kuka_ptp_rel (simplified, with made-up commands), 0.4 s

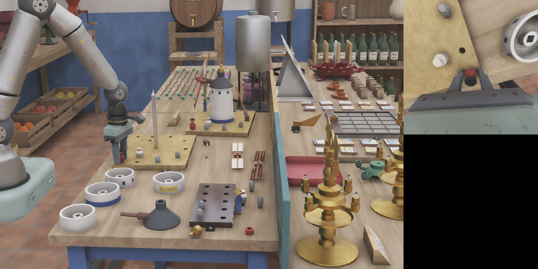R joints -35 20 1 130 0 31 51, 347 224 35, -1 1 -100, -26 -97 0, 36. Torso joints 452. Base. Camera 795 -1416 647, -10 95 -31, 99 10 -3

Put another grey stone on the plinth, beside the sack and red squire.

PTP_REL {A1 0.01, A2 -3.41, A3 -0.12, A4 -0.60, A5 -0.07, A6 3.80, A7 0.22}
